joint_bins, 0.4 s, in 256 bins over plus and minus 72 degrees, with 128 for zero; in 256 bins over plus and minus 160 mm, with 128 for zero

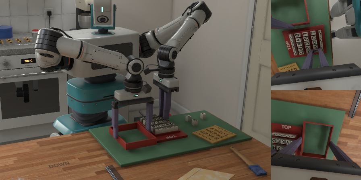R joints 117 25 -116 105 -69 72 81, 423 -92 49, 0 0 -100, -18 -98 0, 122. L joints 130 25 -126 117 -62 63 153, 371 106 57, 0 0 -100, -98 18 0, 23. Torso joints 365. Base. Camera 1555 -922 677, -76 57 -31, 59 81 2

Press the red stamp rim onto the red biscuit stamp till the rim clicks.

132 120 135 122 136 135 131 215 135 142 129 128 132 140 116 45 128 128 128 128
